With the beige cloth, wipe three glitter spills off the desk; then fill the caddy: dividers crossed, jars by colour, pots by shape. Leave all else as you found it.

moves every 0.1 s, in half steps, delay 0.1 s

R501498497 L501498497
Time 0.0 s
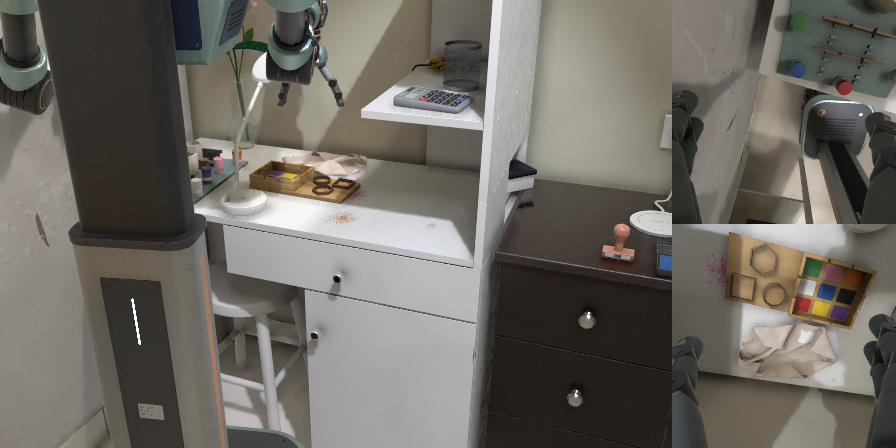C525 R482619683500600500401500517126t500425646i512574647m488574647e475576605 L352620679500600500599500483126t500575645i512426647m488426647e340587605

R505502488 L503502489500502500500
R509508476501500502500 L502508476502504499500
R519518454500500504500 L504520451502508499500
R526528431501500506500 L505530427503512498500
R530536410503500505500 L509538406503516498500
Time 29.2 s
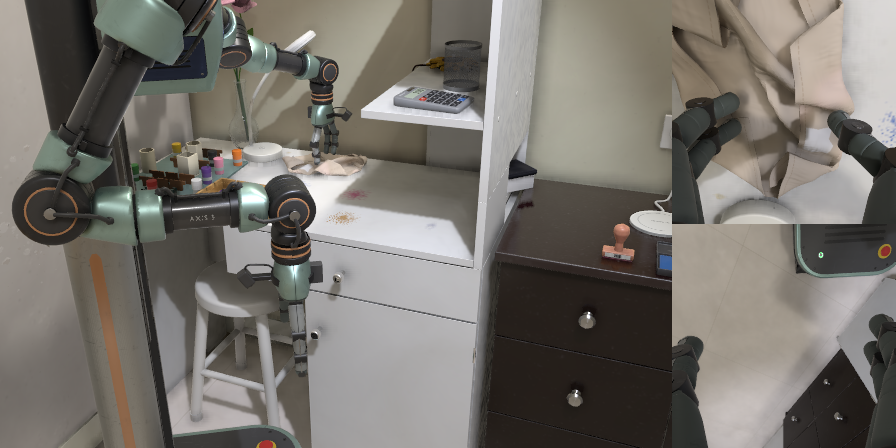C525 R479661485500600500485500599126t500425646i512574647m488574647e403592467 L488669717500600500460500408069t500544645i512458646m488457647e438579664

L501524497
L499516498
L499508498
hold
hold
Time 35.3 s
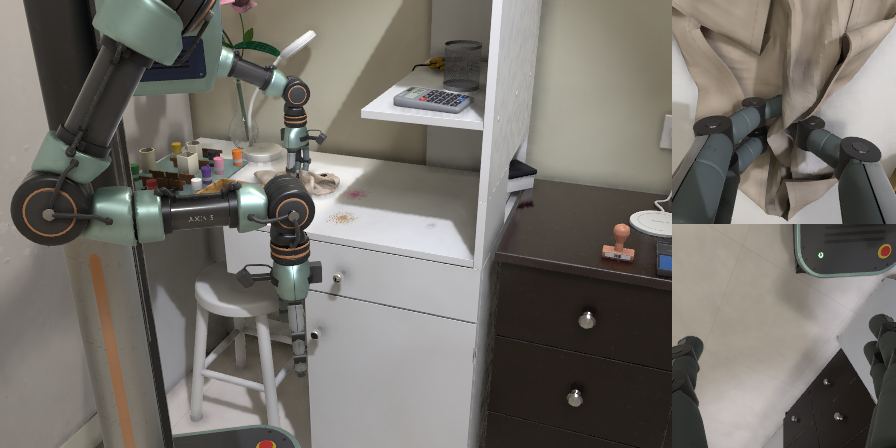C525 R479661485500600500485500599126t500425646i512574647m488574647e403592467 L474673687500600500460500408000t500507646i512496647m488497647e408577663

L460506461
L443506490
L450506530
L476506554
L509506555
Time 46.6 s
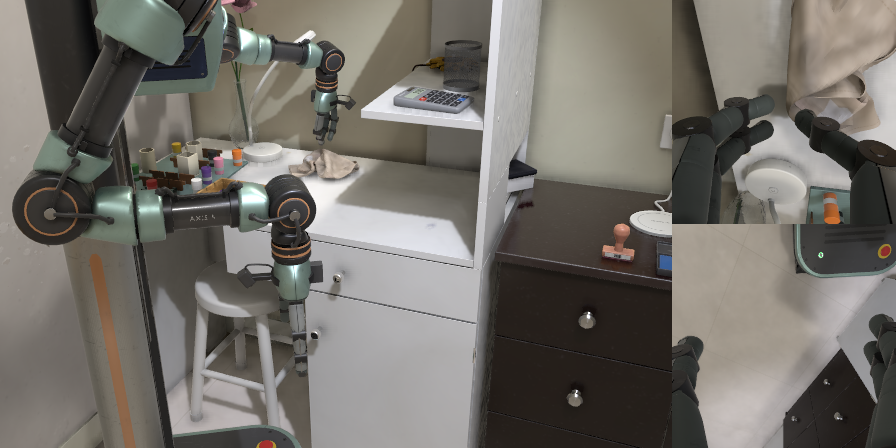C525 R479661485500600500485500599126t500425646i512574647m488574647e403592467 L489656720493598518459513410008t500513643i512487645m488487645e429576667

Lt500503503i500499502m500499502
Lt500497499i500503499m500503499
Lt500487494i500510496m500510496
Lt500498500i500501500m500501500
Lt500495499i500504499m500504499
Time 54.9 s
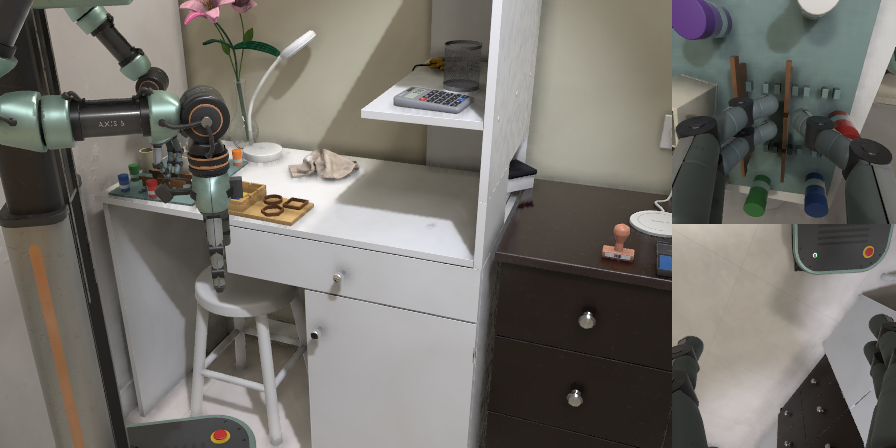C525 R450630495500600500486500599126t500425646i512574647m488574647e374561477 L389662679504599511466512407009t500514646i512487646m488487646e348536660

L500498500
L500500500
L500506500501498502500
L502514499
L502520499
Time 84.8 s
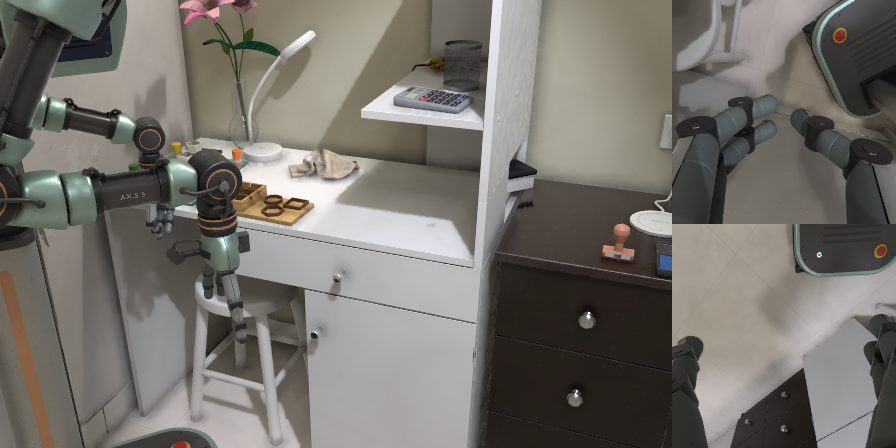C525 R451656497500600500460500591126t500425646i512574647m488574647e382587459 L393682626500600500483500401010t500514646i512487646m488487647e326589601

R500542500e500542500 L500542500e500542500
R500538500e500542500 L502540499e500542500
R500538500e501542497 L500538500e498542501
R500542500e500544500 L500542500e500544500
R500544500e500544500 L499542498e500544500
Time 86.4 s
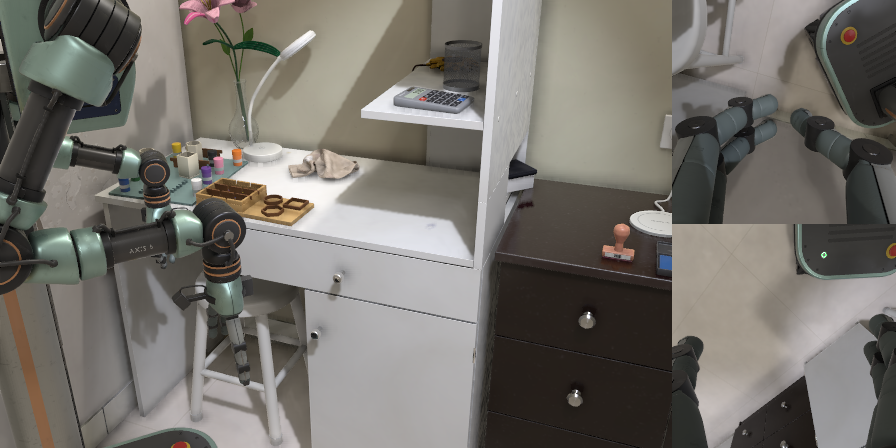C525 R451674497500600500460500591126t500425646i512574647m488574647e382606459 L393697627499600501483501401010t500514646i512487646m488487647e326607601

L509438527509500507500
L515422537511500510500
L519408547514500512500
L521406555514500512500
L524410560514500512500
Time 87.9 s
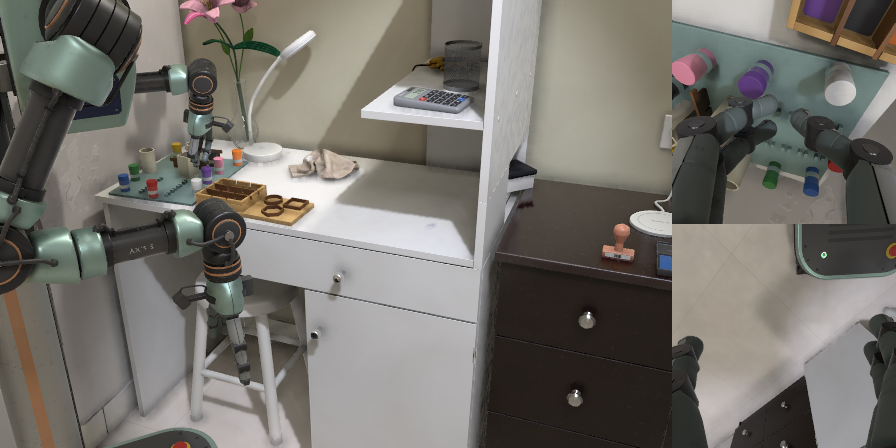C525 R451674497500600500460500591126t500425646i512574647m488574647e382606459 L410654685483595525475520405010t500514646i512487646m488487647e343594650

L511502608500508493500
L509504609500508493500
L505506611499508491500
L504506609496508489500
L501506607491508489500
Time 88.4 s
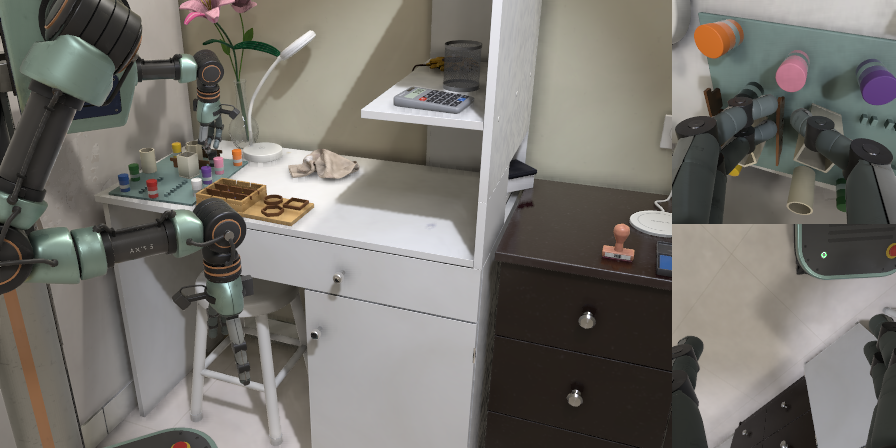C525 R451674497500600500460500591126t500425646i512574647m488574647e382606459 L412656713491597523470520407010t500514646i512487646m488487647e350589658

L498506606488508488500
L495510594487508487500
L492514577486506488500
L491520552489504490500
L494522525494502494500
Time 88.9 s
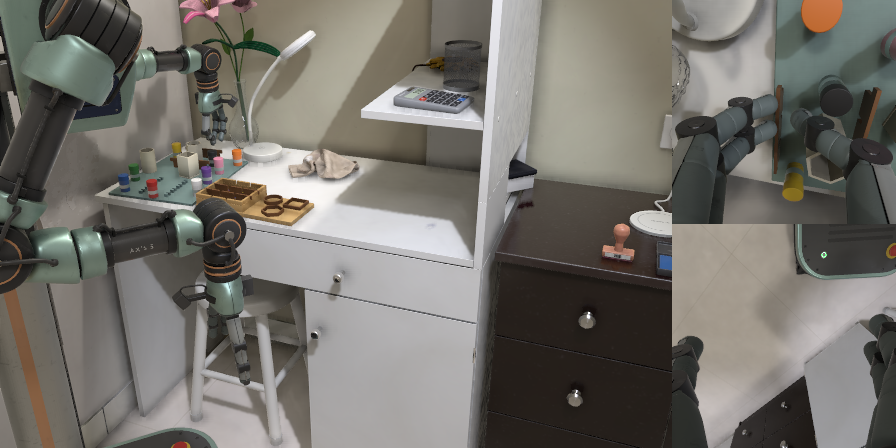C525 R451674497500600500460500591126t500425646i512574647m488574647e382606459 L411660735503599512466512407010t500514646i512487646m488487647e366586663

L495520508
hold
hold
hold
hold
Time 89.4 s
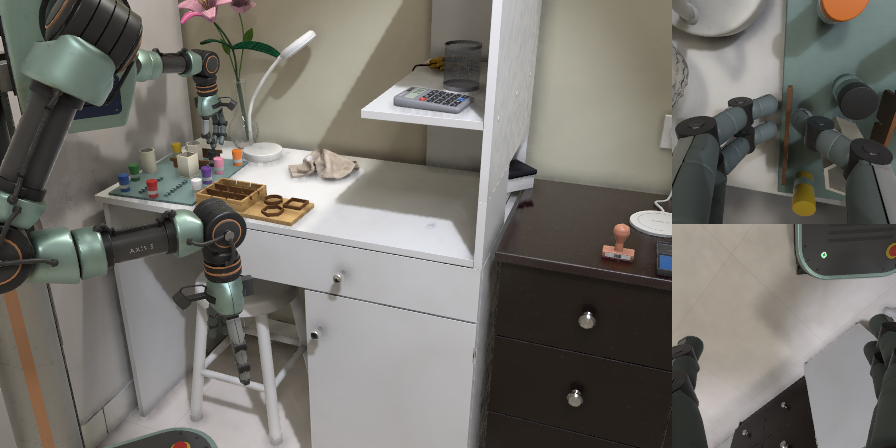C525 R451674497500600500460500591126t500425646i512574647m488574647e382606459 L410662737504599511466512407010t500514646i512487646m488487647e369586663

hold
L500494496
hold
hold
hold
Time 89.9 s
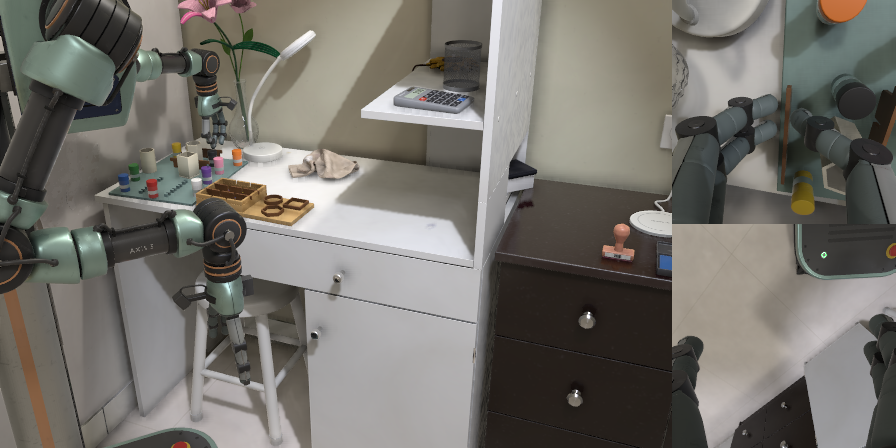C525 R451674497500600500460500591126t500425646i512574647m488574647e382606459 L410662736504599511466512407010t500514646i512487646m488487647e369586663

L497508499
L495520499t500496500i500504500m500505499
L496524498t500495500m500506499
L498520497t500495500i500505500m500506500
Lt500495500i500505500m500505500
L499500498t500500499i500502500m500499500
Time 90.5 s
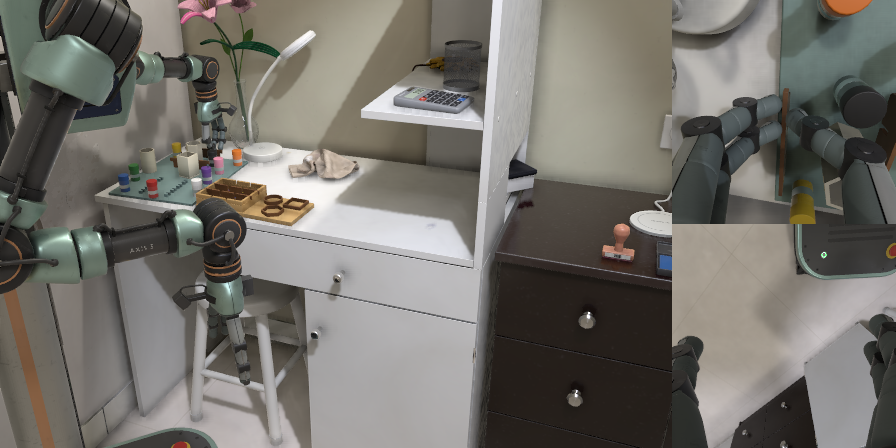C525 R451674497500600500460500591126t500425646i512574647m488574647e382606459 L410667736504599511466511407002t500510646i512491647m488492647e371587662

Lt500489495i500507497m500508496
Lt500479488i500515492m500517491
Lt500472482i500521488m500523487
Lt500474483m500522488
Lt500474484m500522488
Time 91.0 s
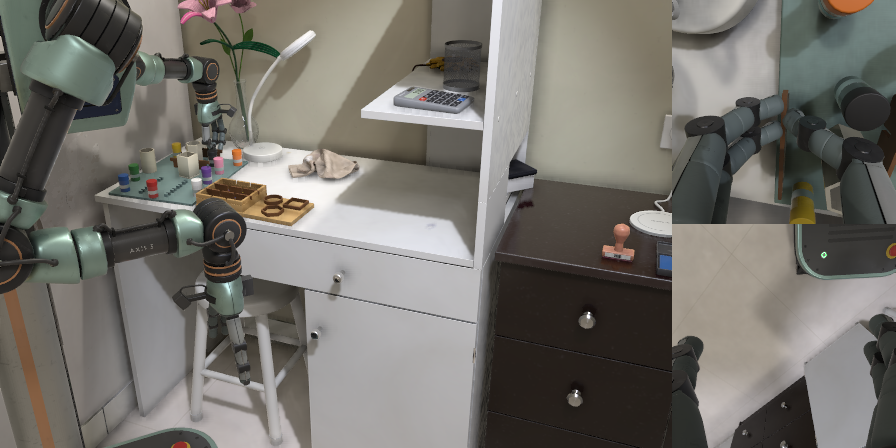C525 R451674497500600500460500591126t500425646i512574647m488574647e382606459 L410667736504599511466512407000t500507644i512492646m488493646e372587662

hold
L499494498
L499484498
L499472498500502500500
L501464495504506500500
L506464487509512499500
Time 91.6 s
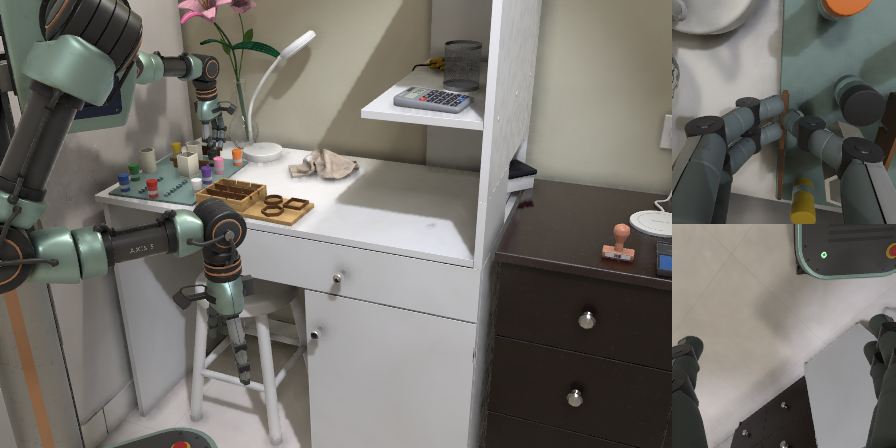C525 R451674497500600500460500591126t500425646i512574647m488574647e382606459 L410664737504599511465512407000t500507644i512492646m488493646e368587663

L512468477515520498500
L518468468521526499500
L521470457522532501500
L525472448520534502500
L530476433516536504500
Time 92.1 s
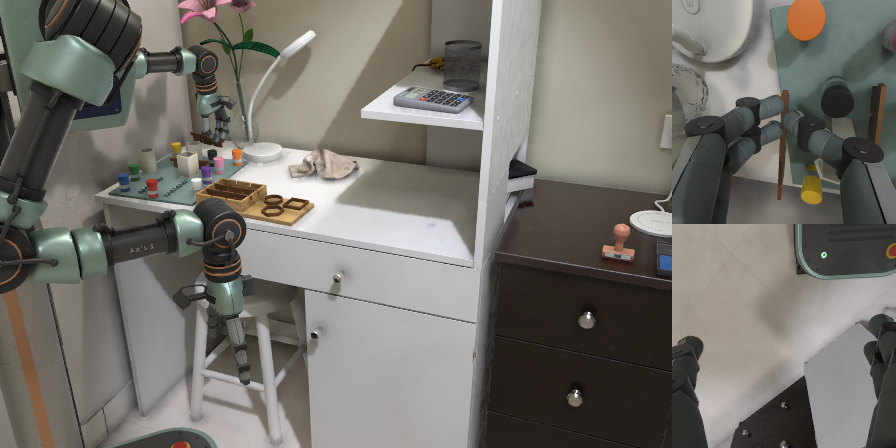C525 R451674497500600500460500591126t500425646i512574647m488574647e382606459 L415656728508596527444526421000t500507644i512492646m488493646e351586661

L538478419513536506500
L546490410504534507500
L555500405495534508500
L559514404488532507500
L559524407484530507500
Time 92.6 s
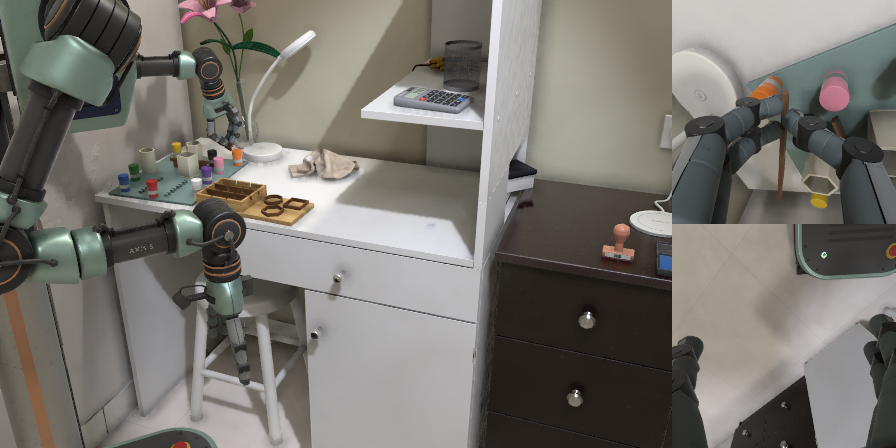C525 R451674497500600500460500591126t500425646i512574647m488574647e382606459 L426654708511596527423525441000t500507644i512492646m488493646e350592655

L556536413480530505500
L552542420479530503500
L541542436481526504500
L531540451483522503500
L519536470489514502500
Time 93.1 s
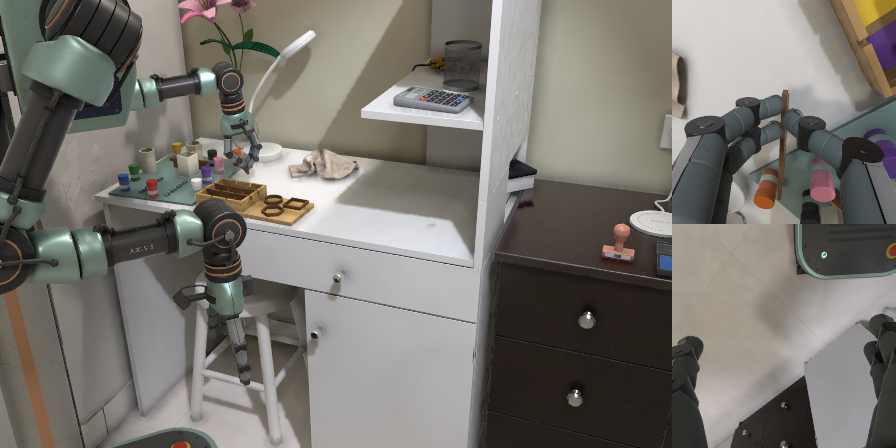C525 R451674497500600500460500591126t500425646i512574647m488574647e382606459 L439664688511599508410513459000t500507644i512492646m488493646e364605645

L508530486496506500500
L501518495
hold
Lt500475485i500521489m500523488
hold
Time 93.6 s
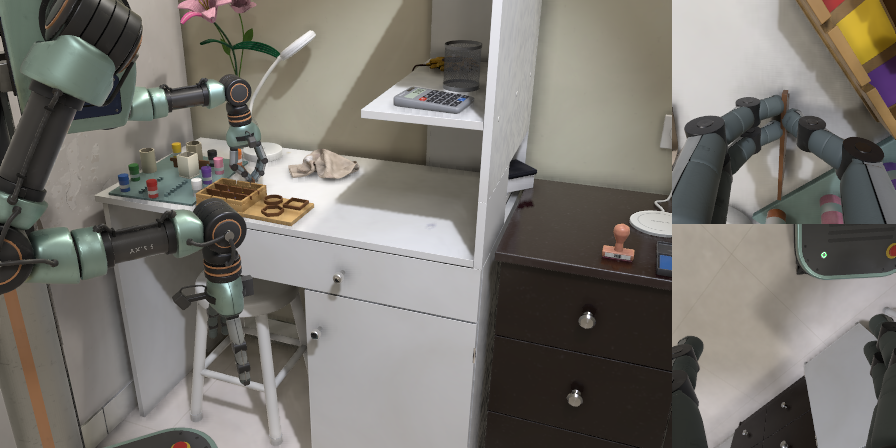C525 R451675497500600500460500591126t500425646i512574647m488574647e382606459 L441669686511599504408511463000t500507644i512492646m488493646e366606643

hold
hold
L498500501
hold
L498500501
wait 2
Lt500487494i500511495m500512495
Lt500501500i500501500m500501500
Lt500501500i500499500m500499500
Lt500502500i500497500m500497500
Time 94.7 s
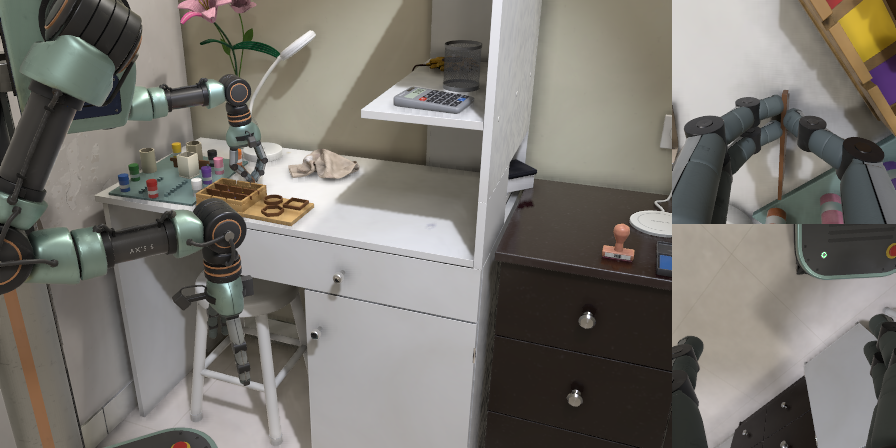C525 R451675497500600500460500591126t500425646i512574647m488574647e382606459 L441669686511599504408512463000t500509645i512492646m488492647e366606643

Lt500503500i500496500m500496500
Li500496500m500496500
Lt500503500
Lt500503500m500498500
Li500499500
Lt500502500i500499500m500499500
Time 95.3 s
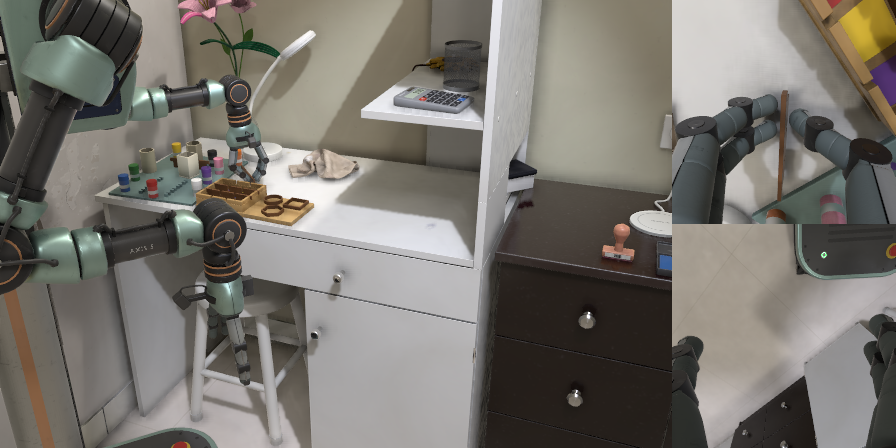C525 R451674497500600500460500591126t500425646i512574647m488574647e382606459 L441670686511599504408511463011t500514645i512487646m488487647e366606643

L498496504m500499500
L494496513
L489494525
L486494531
L488494530
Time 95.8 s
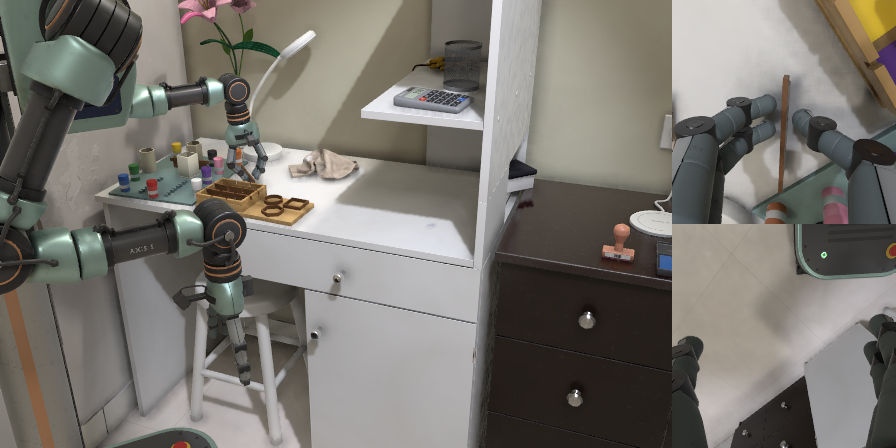C525 R451675497500600500460500591126t500425646i512574647m488574647e382606459 L439669690511599504408511463012t500515645i512486646m488486647e366604645

L488496526
L491496517
L495496508
hold
hold
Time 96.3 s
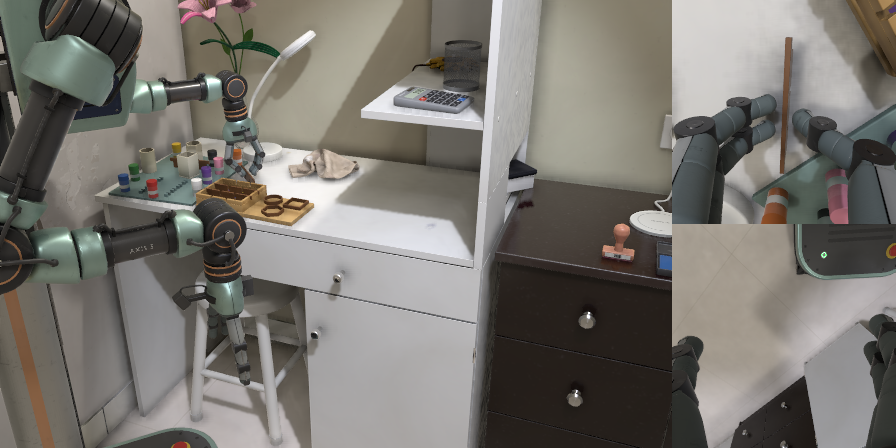C525 R451675497500600500460500591126t500425646i512574647m488574647e382606459 L437669695511599504408511463012t500515645i512486646m488486647e366603648

hold
hold
hold
L500498496
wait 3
L498498501t500496500i500505500m500505500
L498500501500498500500
Lt500496500m500505500
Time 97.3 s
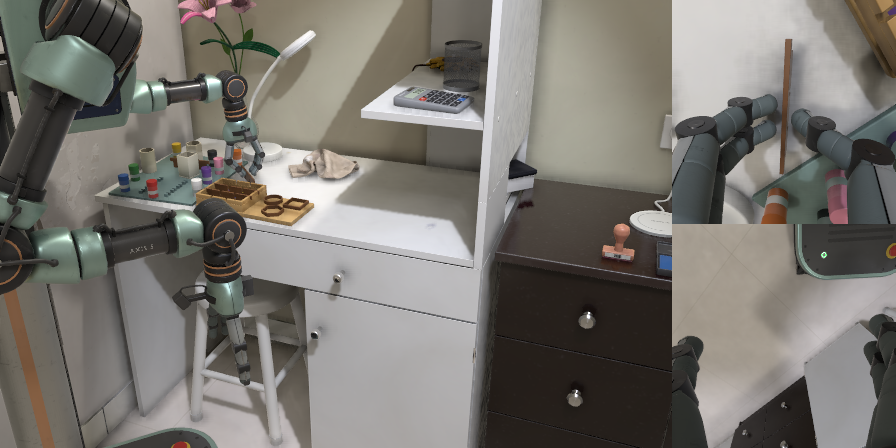C525 R451675497500600500460500591126t500425646i512574647m488574647e382606459 L437669695511599504408511463007t500513645i512489647m488489647e366603647

Lt500496500i500505500m500506500
Lt500496500i500505500m500505500
Lt500501500i500505500m500505500
Lt500495498i500504498m500505498
Lt500483491i500511494m500512493
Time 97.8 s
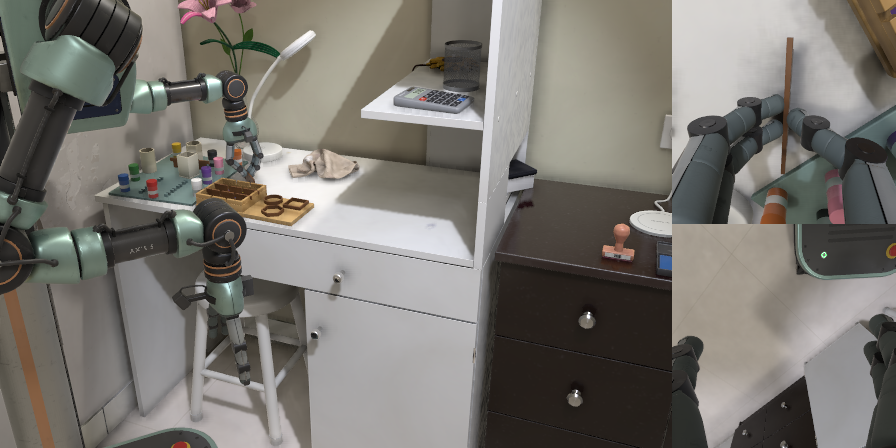C525 R451675497500600500460500591126t500425646i512574647m488574647e382606459 L437669695511599504408511462001t500512646i512493647m488494647e366603647

Lt500473484i500518490m500519489
Lt500472483i500520489m500520488
L499496498m500521489
L499484498
L498472497
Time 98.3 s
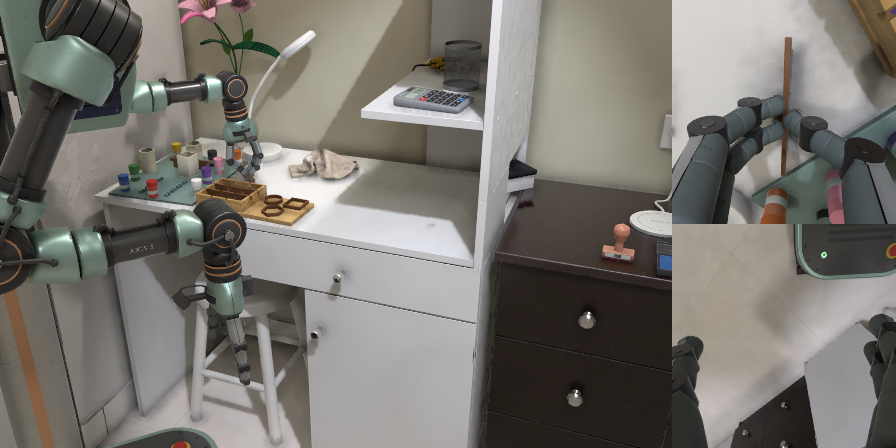C525 R451675497500600500460500591126t500425646i512574647m488574647e382606459 L437668695510599504408511462000t500508644i512494646m488494646e366603648

L497464490500506500500
L493462481499514498500
L489460469497524499500
L487458459498532501500
L485462451498538501500
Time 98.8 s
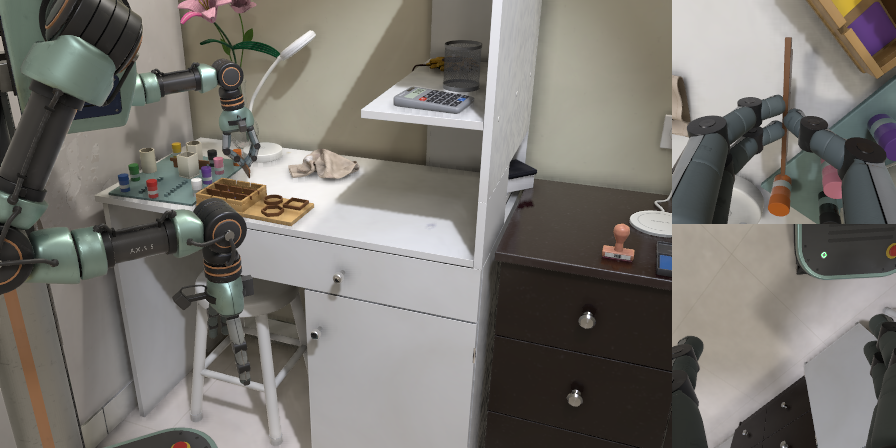C525 R451674497500600500460500591126t500425646i512574647m488574647e382606459 L436659689511599502403511477000t500508644i512494646m488494646e359600650

L484468446497538499500
L483478447498538501500
L483486445498540501500
L483492445500540500500
L481498444500540500500
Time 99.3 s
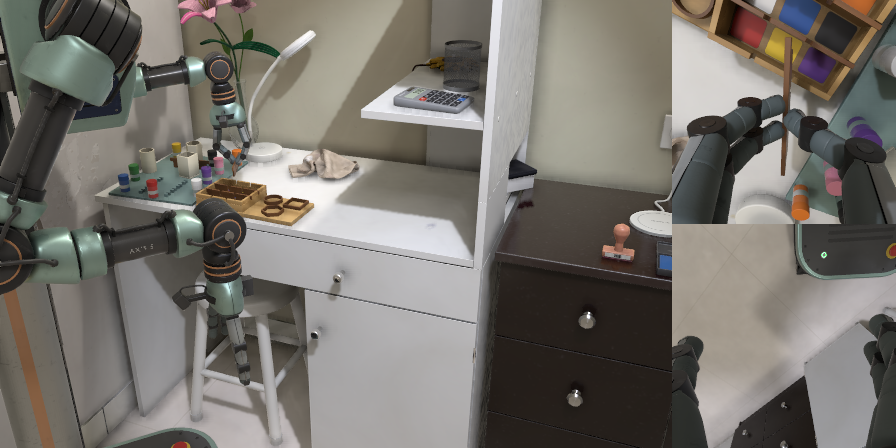C525 R451674497500600500460500591126t500425646i512574647m488574647e382606459 L432654675511599497401511511000t500508644i512494646m488494646e351597650

L481502444500538500500
L481504444500538500500
L485506451501534497500
L487508459501528497500
L491512473500520500500
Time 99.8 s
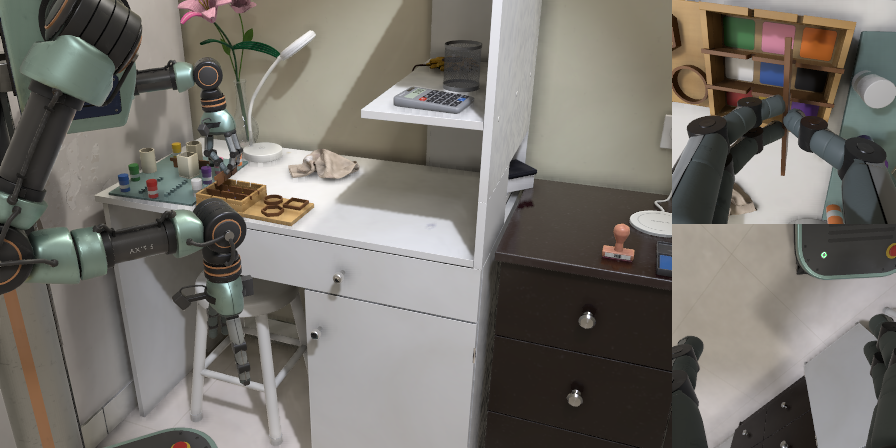C525 R451674497500600500460500591126t500425646i512574647m488574647e382606459 L427656663511599495410512541000t500508644i512494646m488494646e344598647

L495514484
L499510494500504500500
hold
hold
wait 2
L499498498503500498500
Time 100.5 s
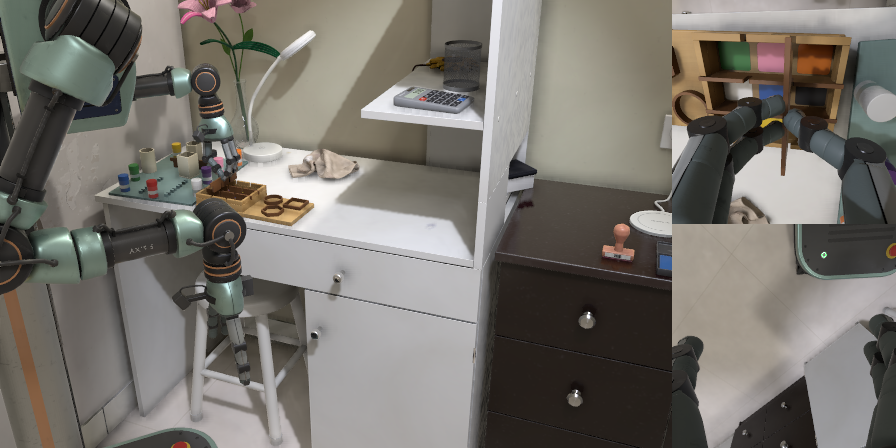C525 R451674497500600500460500591126t500425646i512574647m488574647e382606459 L427658661510599494412512546000t500508644i512494646m488494646e344599645

L498500497507500496500
L497506495510500494500t500475484i500521488
L494512494513498495500
L497514495511498496500
L497512495509500495500
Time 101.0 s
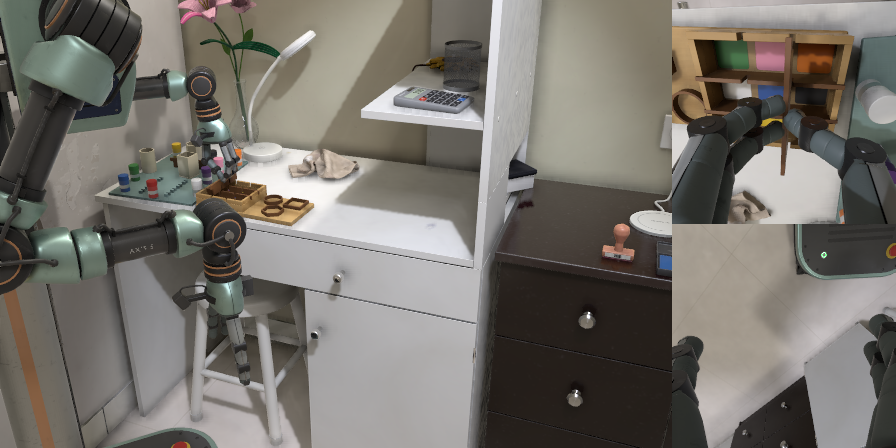C525 R451674497500600500460500591126t500425646i512574647m488574647e382606459 L426660660514599503412511546000t500508644i512494646m488494646e341600642

L500508496
L497506495500500500500
L498504497495500503500
L500504500491500505500
L501506502488500507500
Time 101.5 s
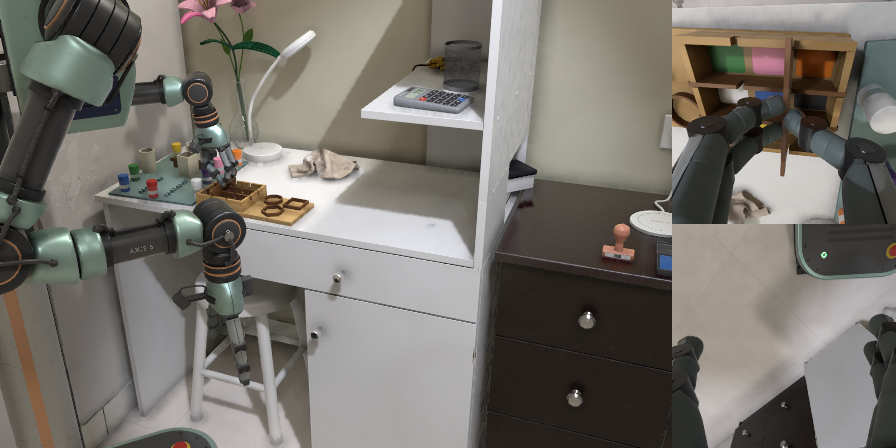C525 R451674497500600500460500591126t500425646i512574647m488574647e382606459 L426661660515599503412512546000t500508644i512494646m488494646e341601641

L502508503486500508500
L502508503487500505500
L501506502490500503500
L498504501495500503500
hold
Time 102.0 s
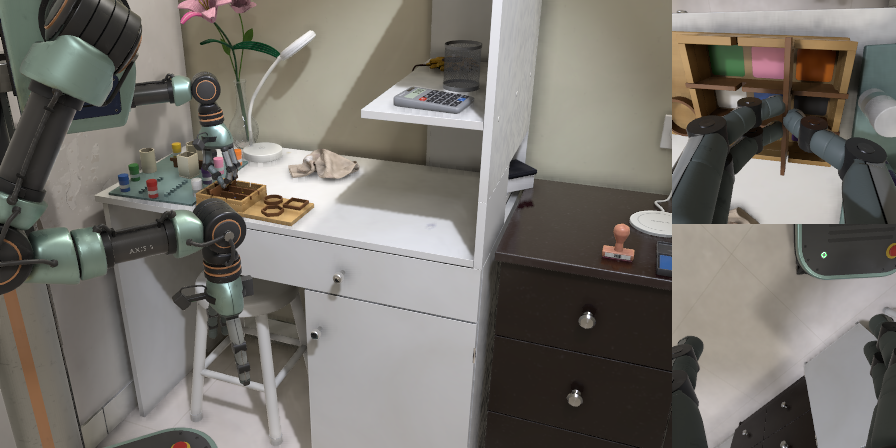C525 R451675497500600500460500591126t500425646i512574647m488574647e382606459 L427663660510599493412512545000t500508644i512494646m488494646e345602642

hold
L499504498
L499506498
L500508500
L500506500
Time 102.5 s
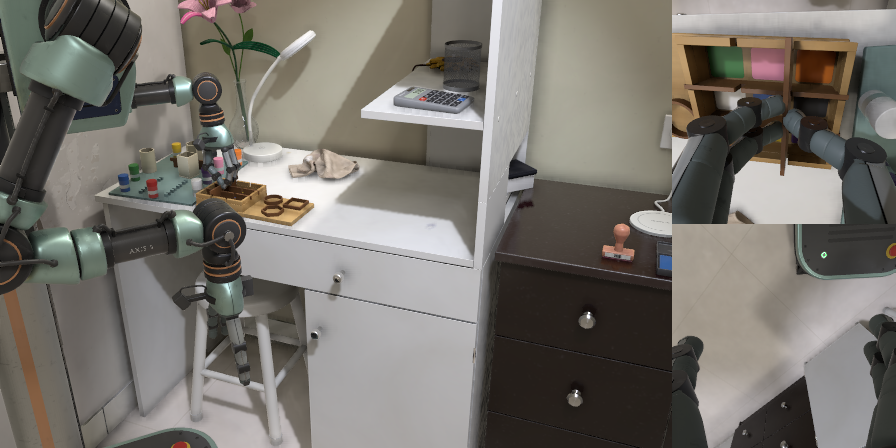C525 R451675497500600500460500591126t500425646i512574647m488574647e382606459 L427664660509599493412512545000t500508644i512494646m488494646e345603642

hold
hold
L500500500t500477487i500519489m500520489
L500498500500498500500t500483492i500514493m500515493
Lt500494498i500505498m500505498
Lt500501500i500499500m500499500
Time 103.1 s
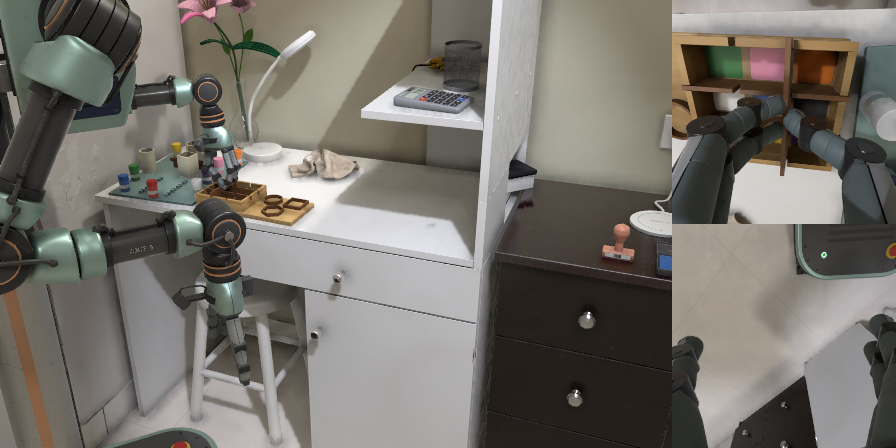C525 R451675497500600500460500591126t500425646i512574647m488574647e382606459 L427664660510599493411512544000t500509644i512493646m488494646e345603642

Lt500502500i500498500m500498500
L500498500t500503500i500497500m500497500
Lt500504499i500496499m500497499
L499498498t500505500i500495500m500494500
Lt500503500
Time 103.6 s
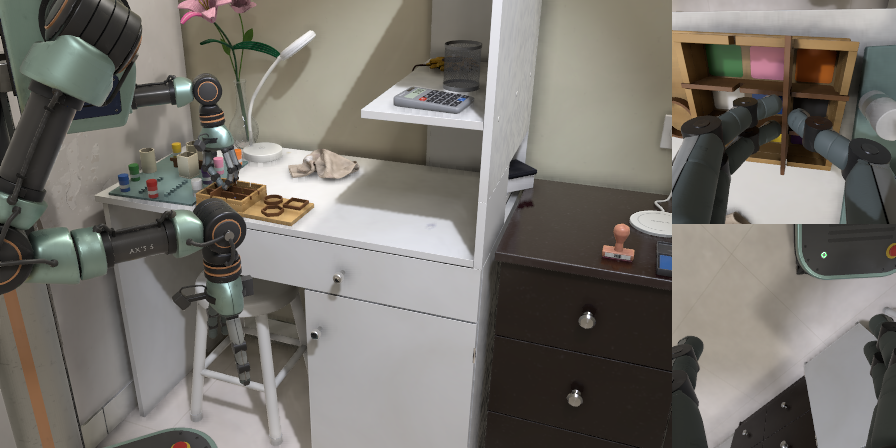C525 R451674497500600500460500591126t500425646i512574647m488574647e382606459 L427664660509599493411512544007t500513644i512489646m488490646e345602642

Lt500502501i500497501
L499494498502498499500
L496490498503498498500t500498501i500503501m500505500
Lt500496500i500505500
Lt500495500i500506500m500506500
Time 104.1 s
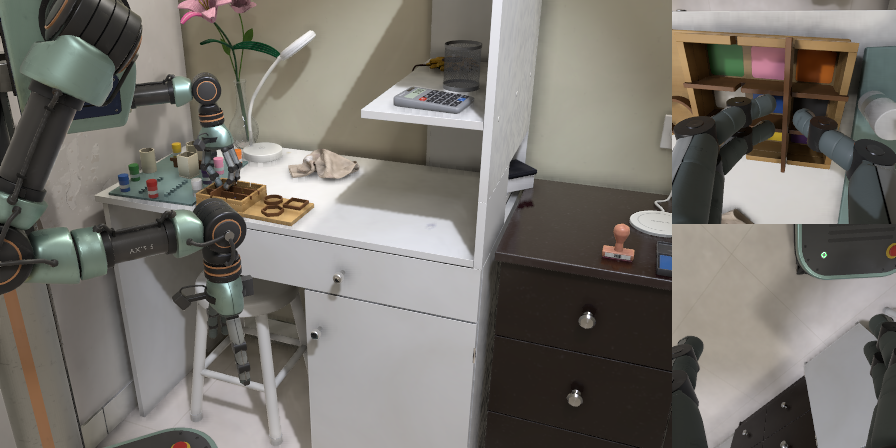C525 R451674497500600500460500591126t500425646i512574647m488574647e382606459 L426663660510599495411512544011t500515645i512487647m488487647e344601642

Lt500495500i500506500m500506500
Lt500496500i500506500m500506500
Lt500495500
Lt500496498i500504498m500504498
Lt500488494i500509495m500509495
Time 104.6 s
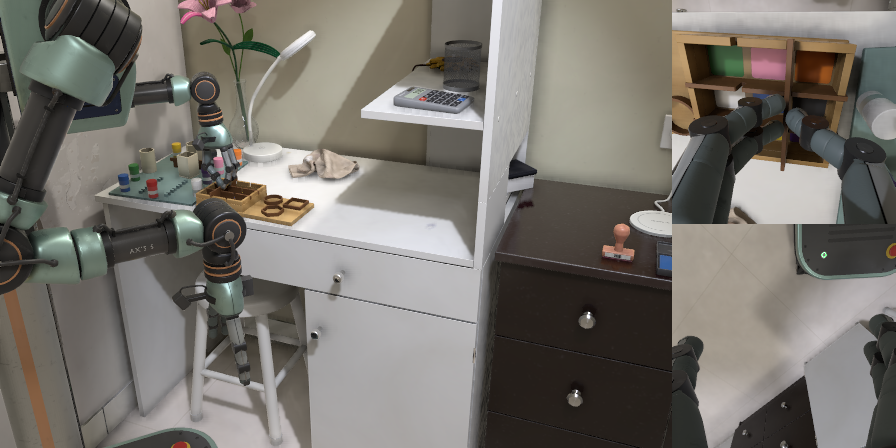C525 R451674497500600500460500591126t500425646i512574647m488574647e382606459 L426663660510599495411512544000t500510646i512493648m488493648e344601642

Lt500482490i500515492m500515492
Lt500488494i500510495m500510495
Lt500493497i500507497m500507497
Lt500492496i500507497m500507497
Lt500491496i500508497m500508497
Lt500490495i500509496m500509496
hold
Lt500489494i500510495m500510495
L500502500500498500500t500488494m500511495
Lt500487493i500511495m500511494
L499502498500498500500i500512494m500512494
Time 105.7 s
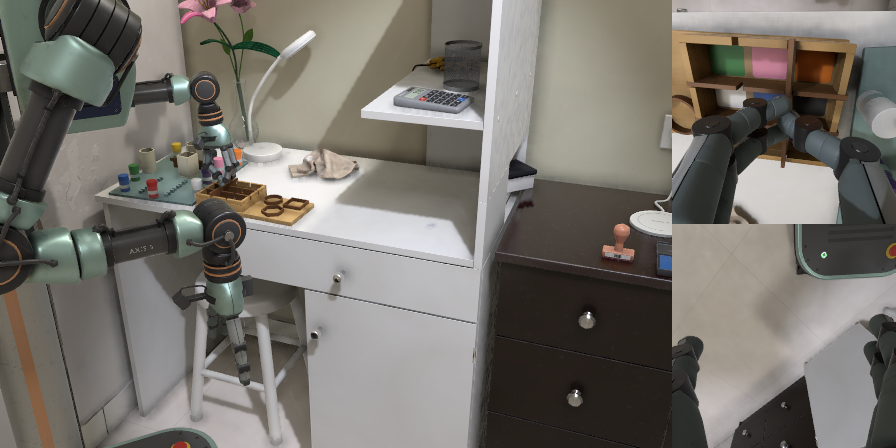C525 R451675497500600500460500591126t500425646i512574647m488574647e382606459 L426662660511599495410512543000t500504643i512498645m488498645e344601642

Lt500486492
hold
Li500512494
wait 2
L499502498500498500500
L499508498
L499514498
L499516498
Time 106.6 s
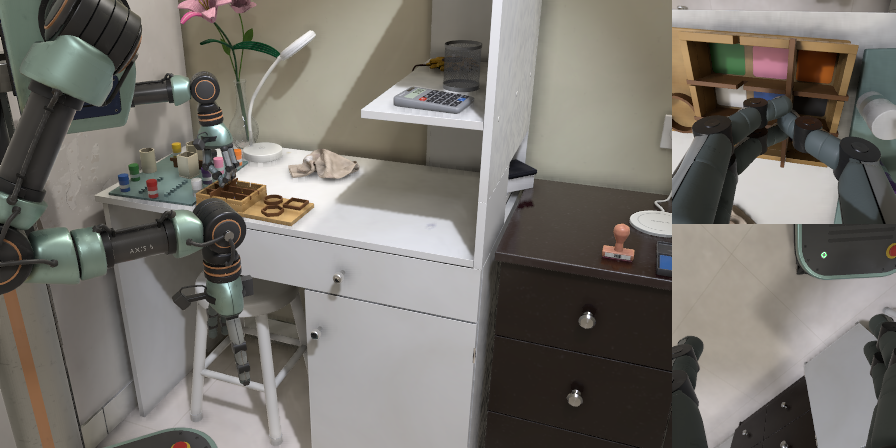C525 R451675497500600500460500591126t500425646i512574647m488574647e382606459 L426663660511599495410512542000t500504643i512498645m488498645e344602642

L500516500
hold
L497510499
Lm500512493
hold
